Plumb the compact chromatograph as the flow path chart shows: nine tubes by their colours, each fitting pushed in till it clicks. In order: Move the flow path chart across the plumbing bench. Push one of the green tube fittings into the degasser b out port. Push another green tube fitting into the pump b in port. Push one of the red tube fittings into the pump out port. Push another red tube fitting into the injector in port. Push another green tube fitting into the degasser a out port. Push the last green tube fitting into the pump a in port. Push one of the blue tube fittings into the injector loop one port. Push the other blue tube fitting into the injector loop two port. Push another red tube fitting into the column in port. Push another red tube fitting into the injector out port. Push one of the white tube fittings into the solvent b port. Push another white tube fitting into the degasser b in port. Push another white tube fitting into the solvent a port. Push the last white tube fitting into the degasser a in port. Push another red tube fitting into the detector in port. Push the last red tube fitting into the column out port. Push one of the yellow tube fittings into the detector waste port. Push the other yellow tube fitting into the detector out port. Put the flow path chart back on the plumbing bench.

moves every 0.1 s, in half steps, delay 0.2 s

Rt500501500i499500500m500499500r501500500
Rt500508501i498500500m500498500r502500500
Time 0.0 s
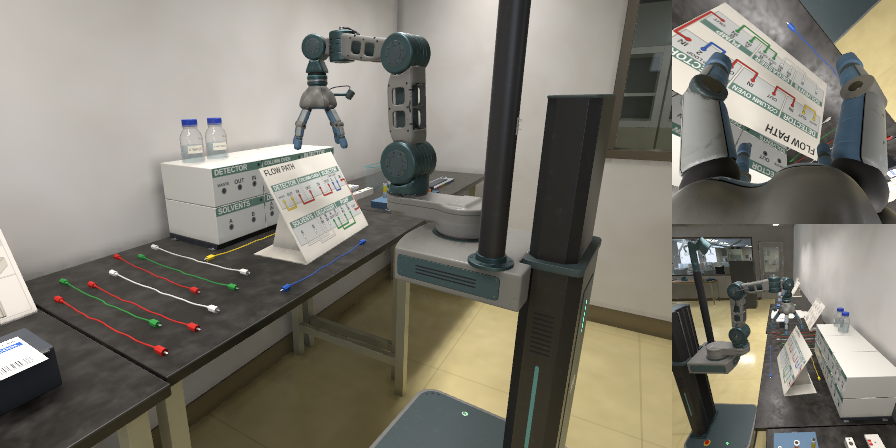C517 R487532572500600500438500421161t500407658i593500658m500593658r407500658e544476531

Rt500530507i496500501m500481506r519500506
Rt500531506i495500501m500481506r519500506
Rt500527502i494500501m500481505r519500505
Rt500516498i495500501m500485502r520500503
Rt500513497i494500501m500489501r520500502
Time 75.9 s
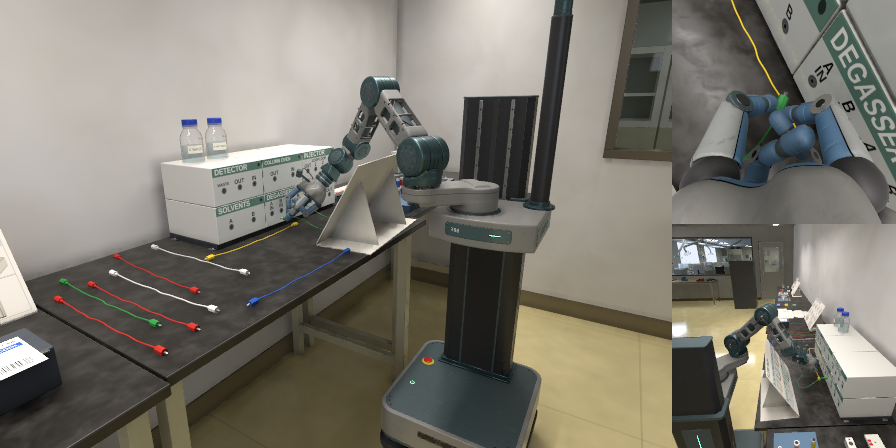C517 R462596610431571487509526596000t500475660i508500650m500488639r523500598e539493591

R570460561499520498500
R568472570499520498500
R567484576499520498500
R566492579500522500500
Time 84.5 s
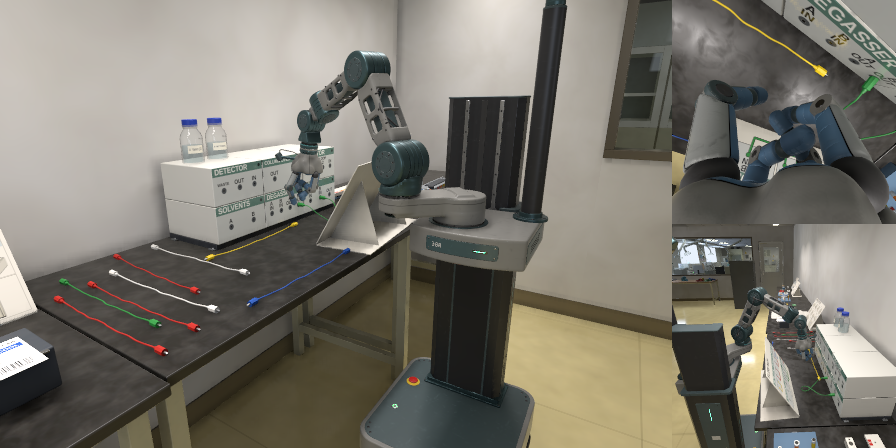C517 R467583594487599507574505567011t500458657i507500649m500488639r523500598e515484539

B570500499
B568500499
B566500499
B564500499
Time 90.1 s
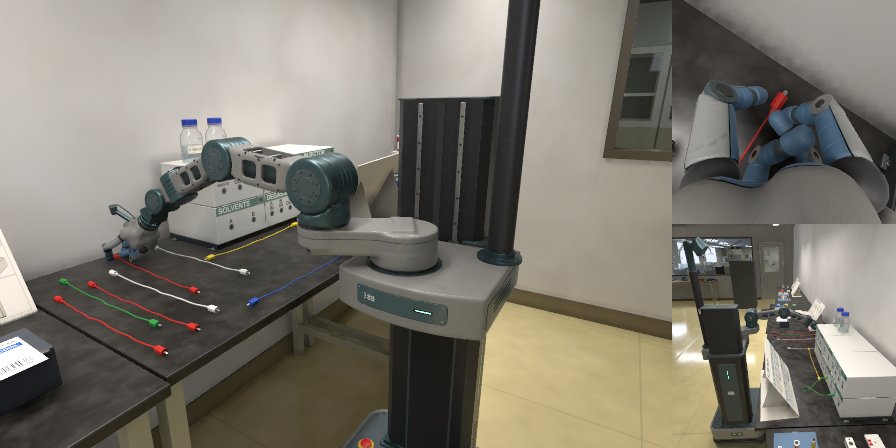C517 R340612547436572527561526575011t500458657i507500649m500488639r523500598e437534496

hold
R498500501
R496500502
hold
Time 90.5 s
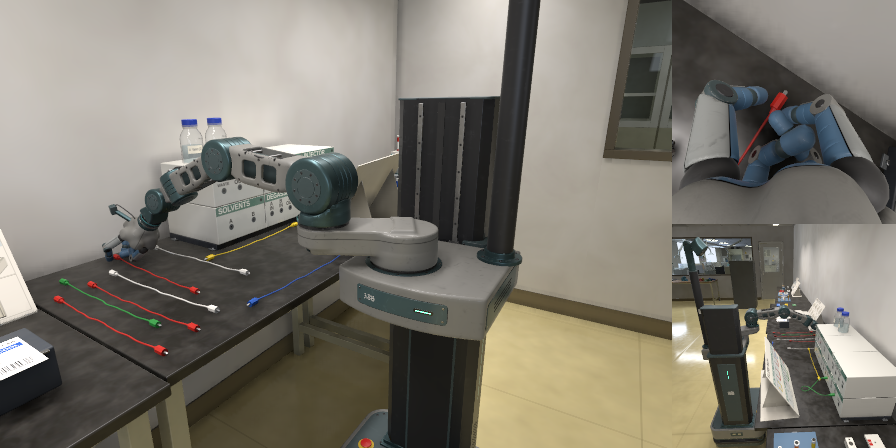C517 R340612547436572527561526575011t500458657i507500649m500488639r523500598e437534496

hold
hold
Rt500507500
Rt500514502
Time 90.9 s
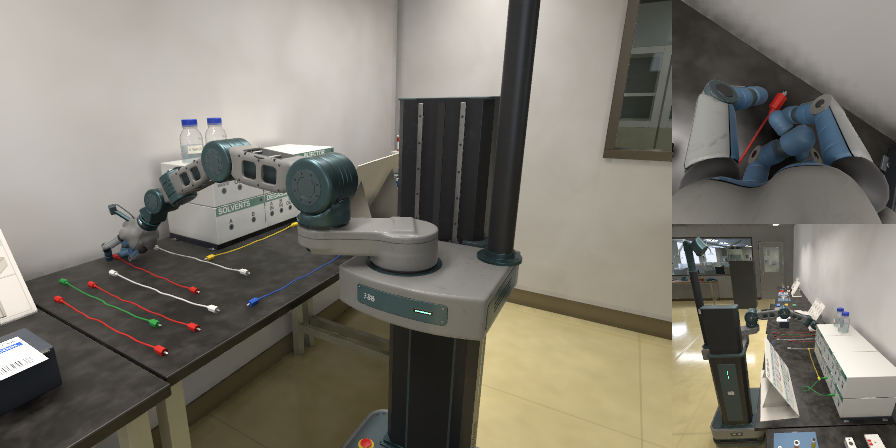C517 R339612547436572527561526575011t500458657i507500649m500488639r523500598e437534496

Rt500514502
Rt500515500
R503502501t500518497
Rt500519495
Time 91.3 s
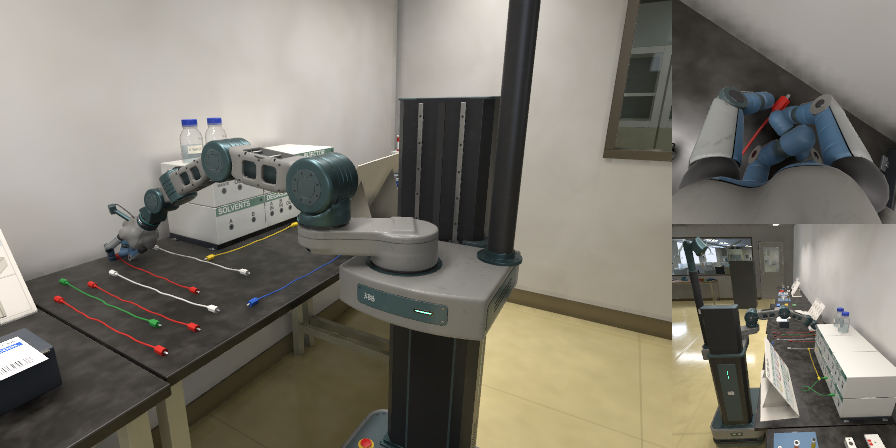C517 R339611547435571527561527575000t500472659i507500649m500488639r523500598e437534496

Rt500522493
R504506503501502497500t500526489
Rt500529484i486500490
Rt500529485
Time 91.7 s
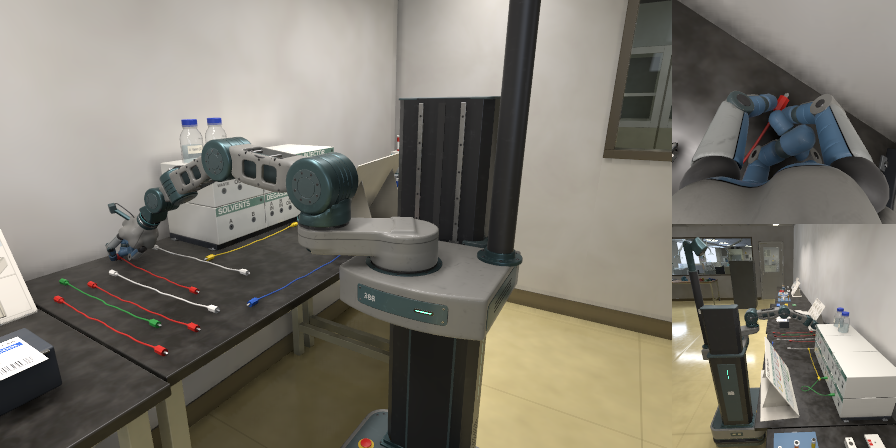C517 R339611546435571527561527575000t500475661i507500650m500488639r523500598e437534495

hold
Rt500529484
hold
R503492501
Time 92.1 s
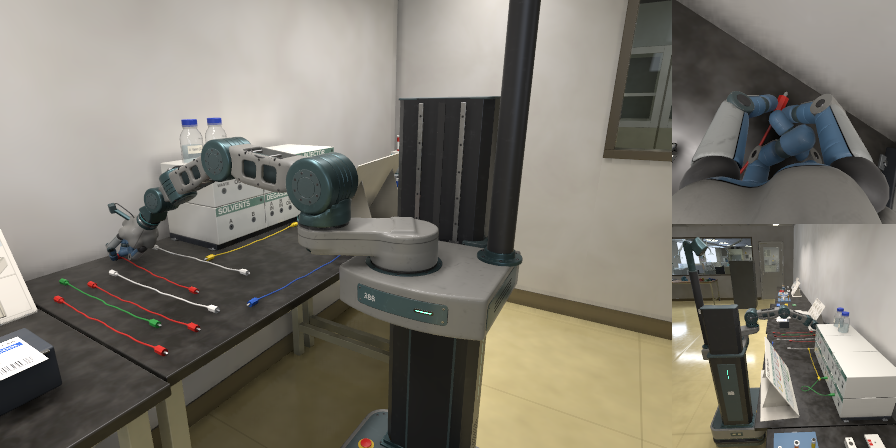C517 R339611547435571528561527574000t500475660i508500650m500488639r523500598e437534495

R502468499500500500500
R502434492
R514414484500498500500
R524404481
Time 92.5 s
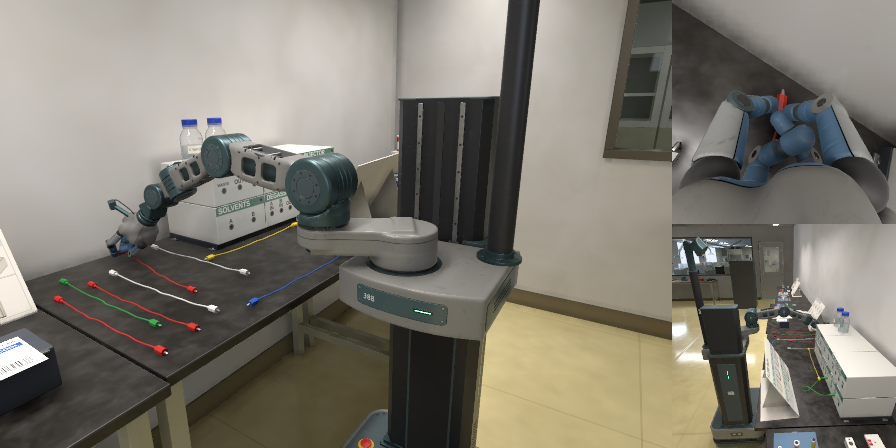C517 R340605546435571528561527574000t500478659i512500653m500491642r523500598e438528494

R531400477499498498500
R533396473
R534396470499496498500
R537398471
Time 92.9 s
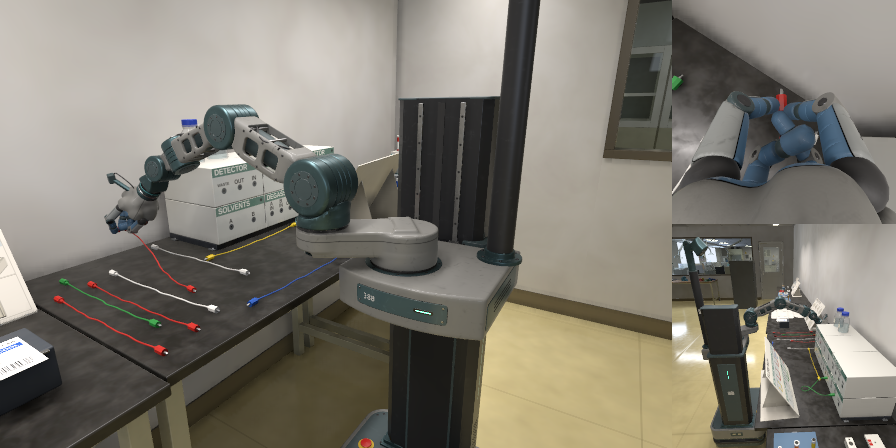C517 R346584542435571527560527575000t500479658i513500653m500492643r523500598e444511488

R539398470
R541400467499498498500
R545404465499496498500
R551408464
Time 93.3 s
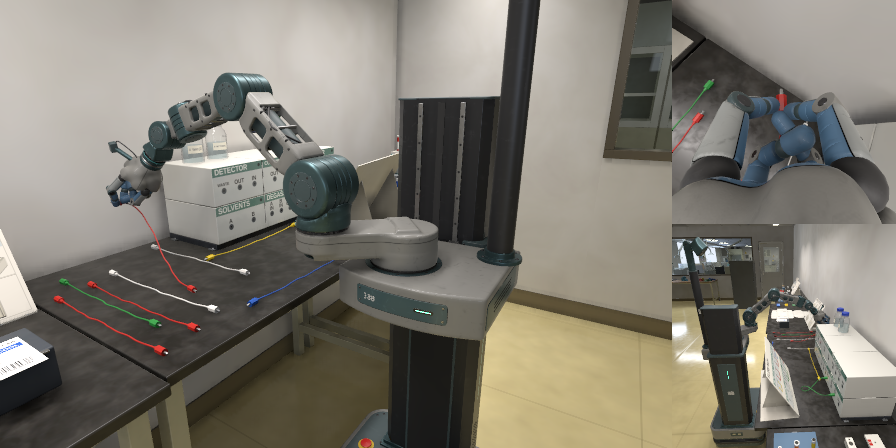C517 R354563535435571526559527576000t500479658i513500653m500492643r523500598e454496480

R555412459500496500500
R560416455
R564420455499496498500
R568426453
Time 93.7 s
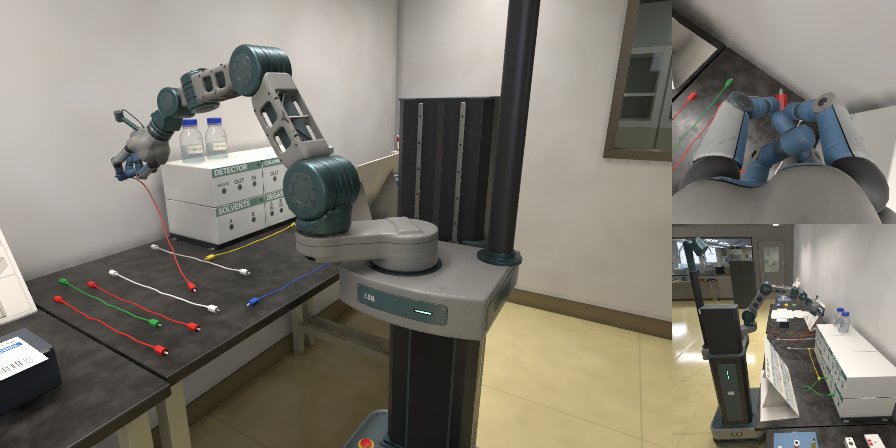C517 R365544527433571524557527578000t500479658i513500653m500492643r523500598e466485470

R572432448499498498500
R573436445499498498500
R572440448499496498500
R565448456
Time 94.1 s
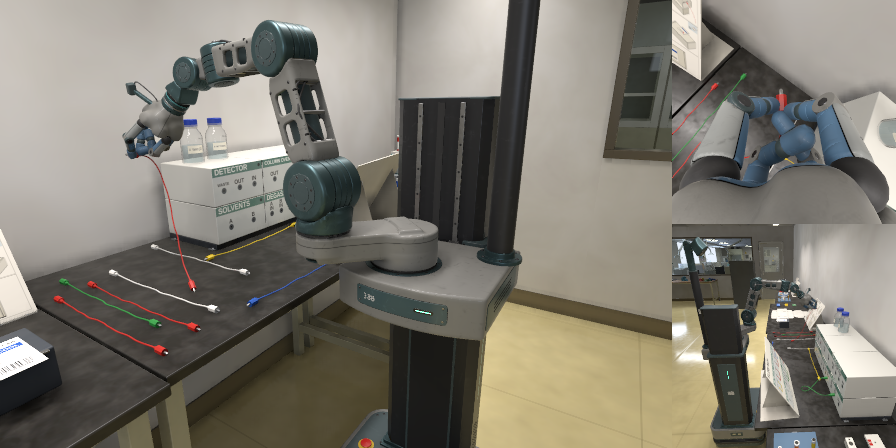C517 R380529517433571523555527579000t500479658i513500653m500492643r523500598e480478458

R554460465498498496500
R535474477
hold
R502498499
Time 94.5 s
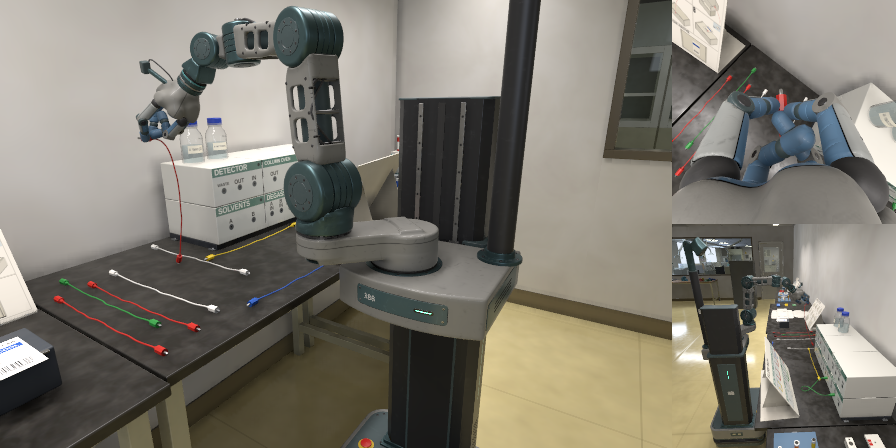C517 R391520509433571522554526580000t500479658i513500653m500492643r523500598e489476450

hold
hold
hold
B499500500
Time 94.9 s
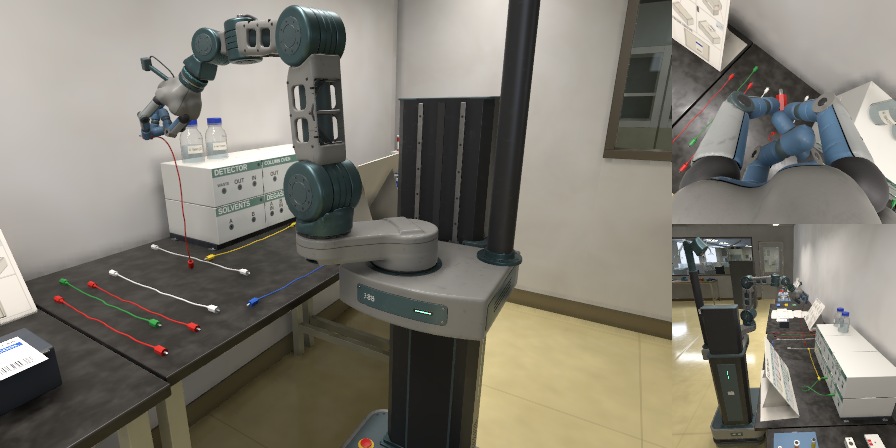C517 R392520509434572522555526580000t500479658i513500653m500492643r523500598e489476450

B494500500
B486500500
B478500500
B470500499
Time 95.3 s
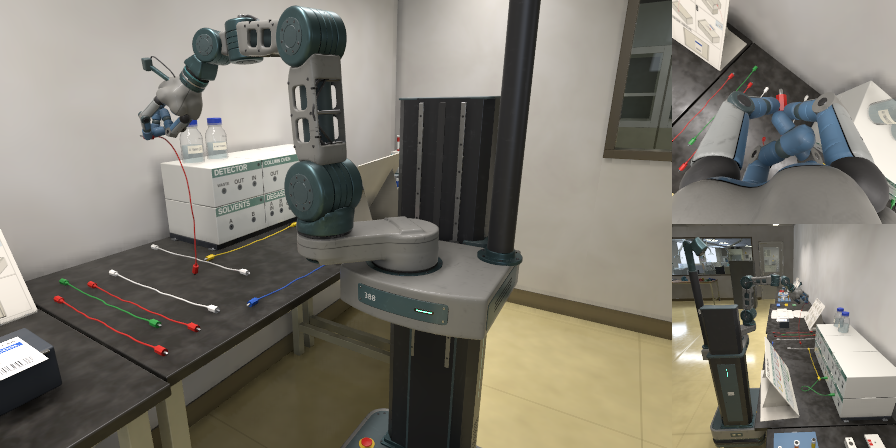C517 R393520511434572522555526580000t500479658i513500653m500492643r523500598e491476452

B463500499
B456500500
B449500500
B444500499
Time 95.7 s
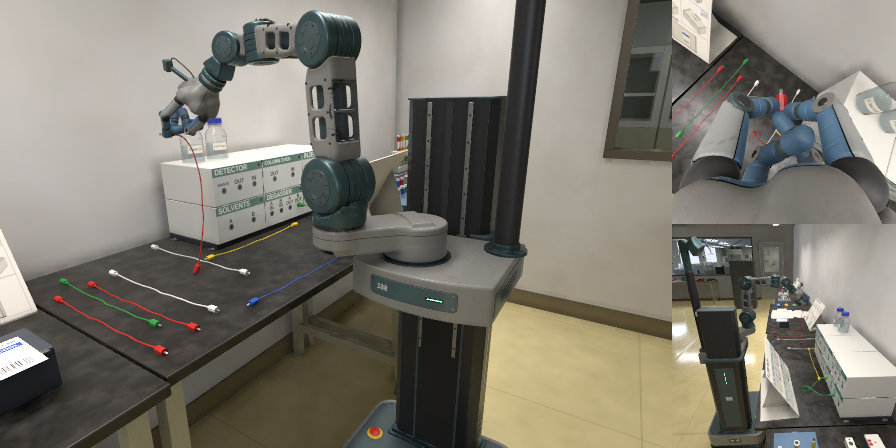C517 R402520525434572522555526579000t500479658i513500653m500492643r523500598e500476465

B439500499
B436500499
B433500499
B431500499
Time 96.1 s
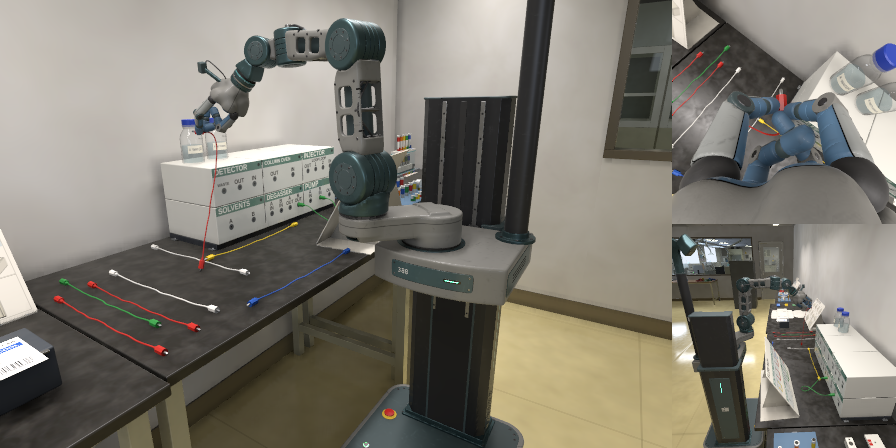C517 R417520547434572522555526579000t500479658i513500653m500492643r523500598e514476487

B430500499
B431500499
B432500499
B434500499
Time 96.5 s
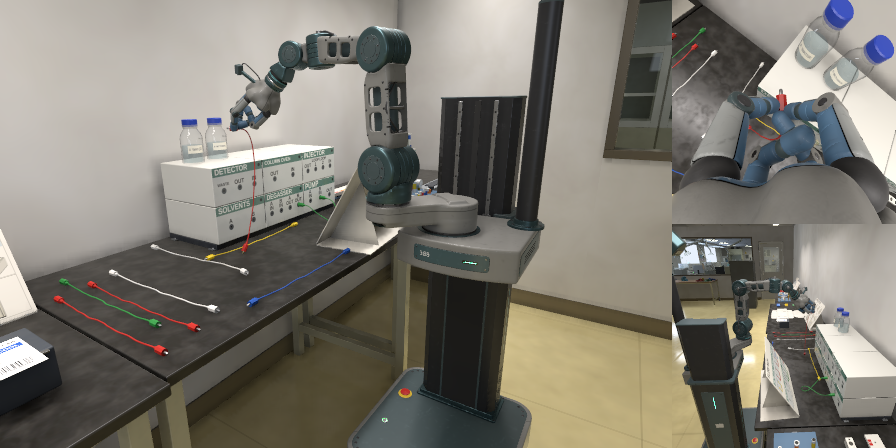C517 R434520573434572522555526579000t500479658i513500653m500492643r523500598e532476513

B437500499
B441500499
B446500500
B452500500
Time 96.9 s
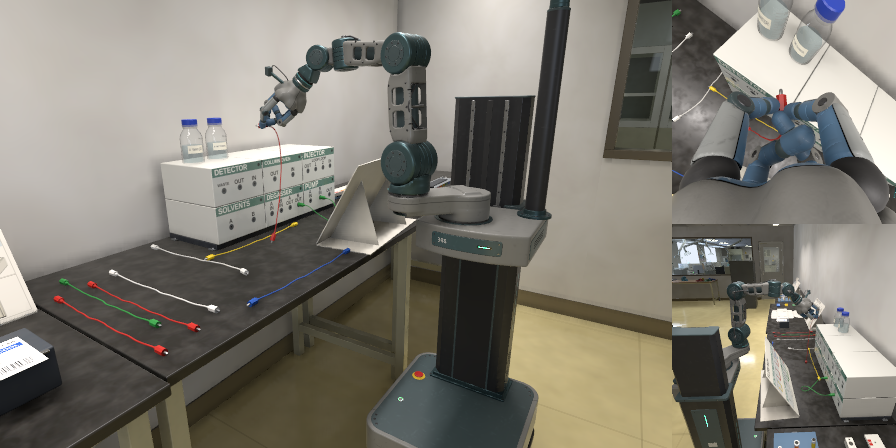C517 R450520596434572522555526579000t500479658i513500653m500492643r523500598e547476536

B458500500
B465500499
B473500499
B482500500
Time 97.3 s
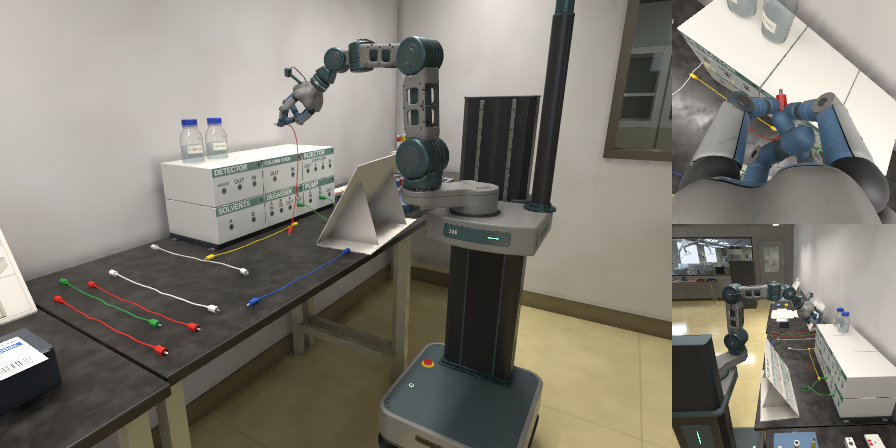C517 R461520612434572522555526579000t500479658i513500653m500492643r523500598e558476552

B490500500
hold
hold
hold
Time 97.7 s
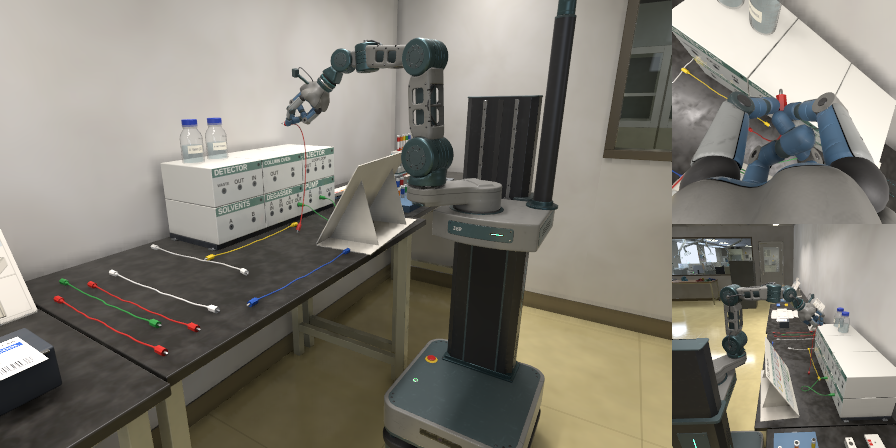C517 R464520617434572522555526579000t500479658i513500653m500492643r523500598e561476556

hold
hold
hold
R515514507
R532528517
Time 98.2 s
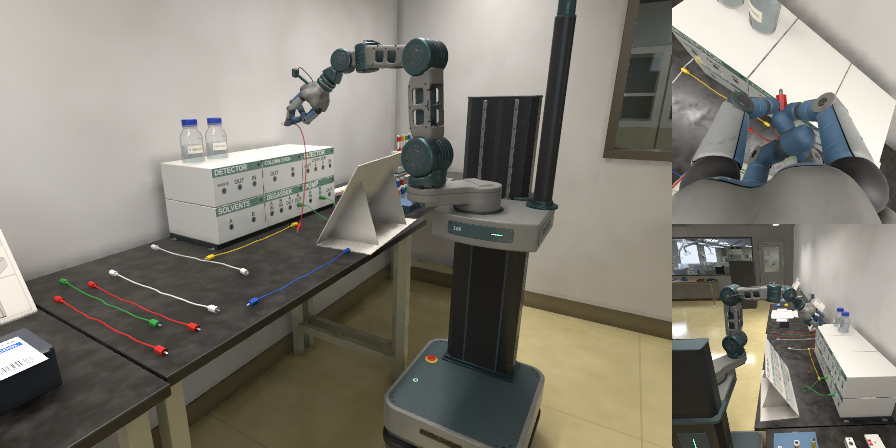C517 R464520616434572522555526579000t500479658i513500653m500492643r523500598e561476556

R549544528
R562554534
R571562539
R575566541
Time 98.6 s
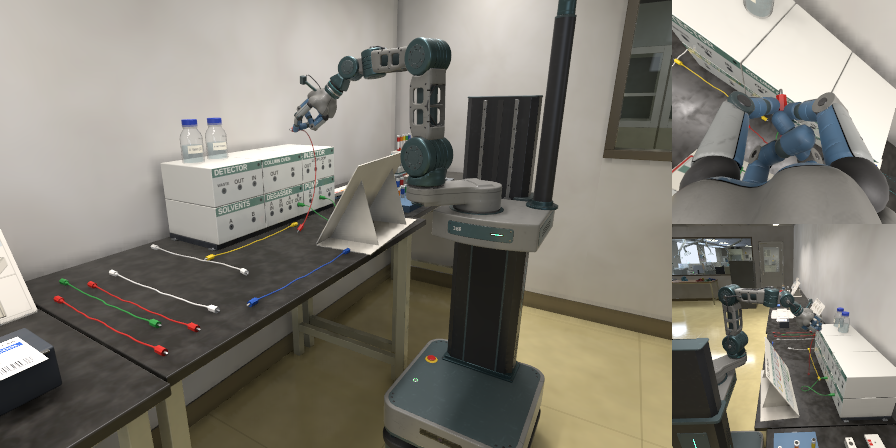C517 R473529622434572522555526579000t500479658i513500653m500492643r523500598e563476555

R575566541
R574566539499498498500
R573566542
R572566545
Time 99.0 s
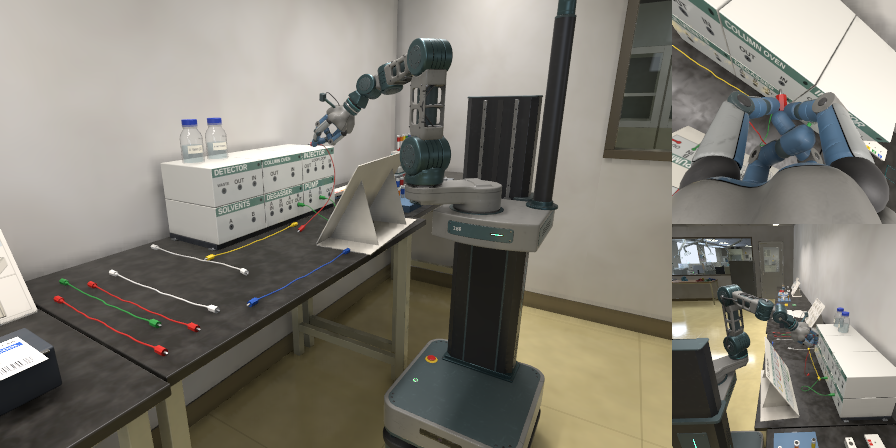C517 R489543630434572522555526579000t500479658i513500653m500492643r523500598e564476558

R569564547
R564564550
R555562554
R551558559
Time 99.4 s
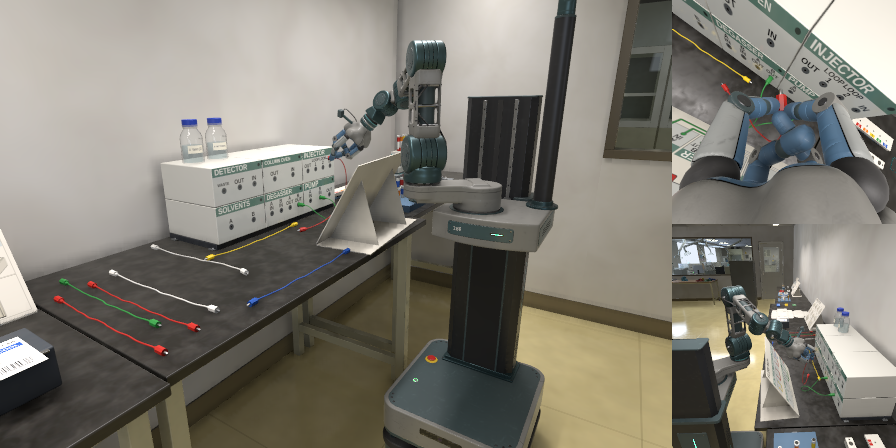C517 R503556640434572522555526579000t500479658i513500653m500492643r523500598e563476570

R544556560
R539554563
R533552564
R529550566
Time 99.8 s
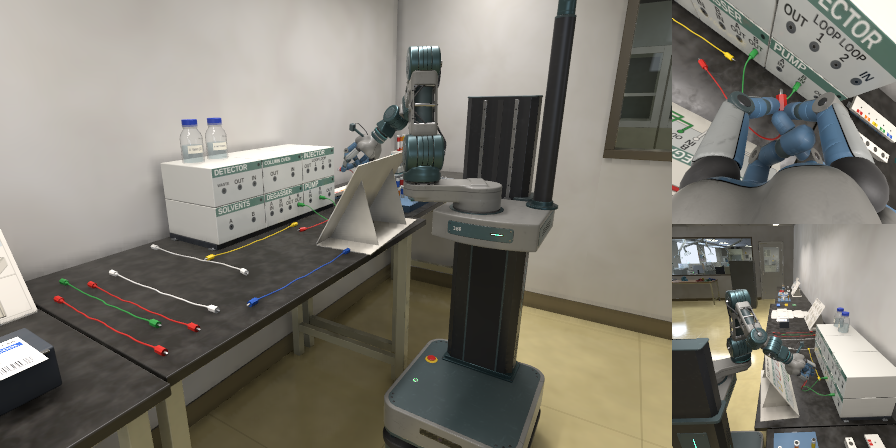C517 R512568653434572521555526580000t500479658i513500653m500492643r523500598e566478588

R529550566
R528550564
R526550563
R515550560
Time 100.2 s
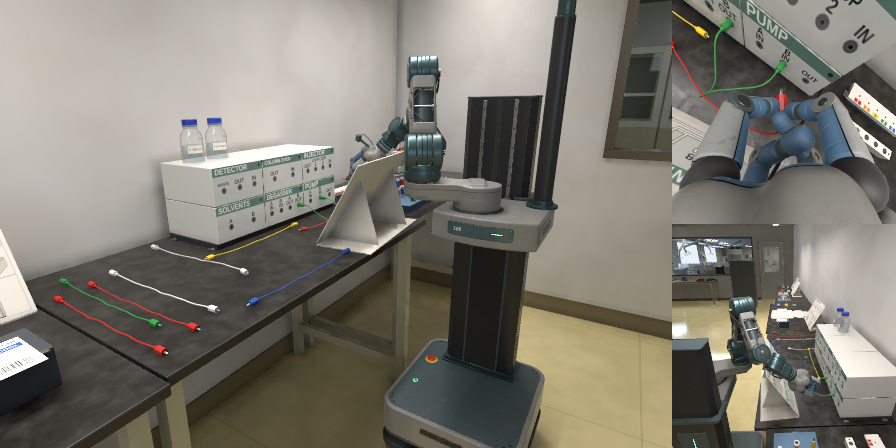C517 R518579667434572521555526579000t500479658i513500653m500492643r523500598e569484606

R491550546502500499500
R464546531
R447540515
R441534509
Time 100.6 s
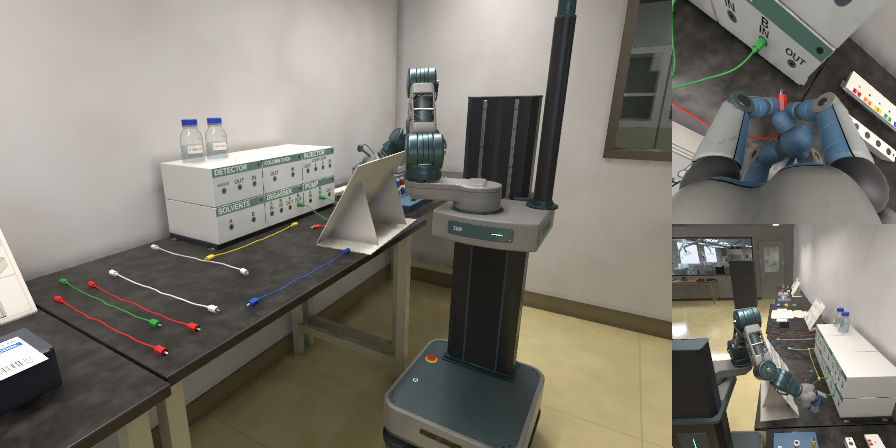C517 R517590678434572521554526580000t500479658i513500653m500492643r523500598e570492619

R446528505
R454524503
R470514500
R488504500501500502500
